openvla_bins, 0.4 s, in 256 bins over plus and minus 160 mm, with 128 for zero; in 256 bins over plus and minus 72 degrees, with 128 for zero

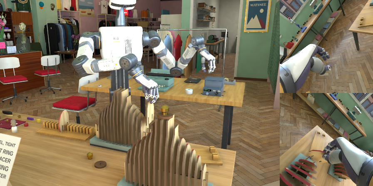R 50 38 1247, 1 96 28, 95 8 -30, 2, tips 15 41 124, 22 59 125, 4 57 124, -10 40 66, -21 39 59. L 455 -150 1676, 2 97 26, -65 -18 74, 23, tips 15 -28 124, 23 -66 126, 6 -66 125, -10 -40 66, -22 -39 60. Base. Camera 637, -1 -97 -26

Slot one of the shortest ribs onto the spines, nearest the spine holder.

125 147 138 129 128 128 0 128 128 128 128 128 128 128 128 128 128 128 128 128 128 128 128 128 128 128 128 128 61 128 128 128 128 128 128 128 128 128 128 128 128 128 128 128 128 128 128
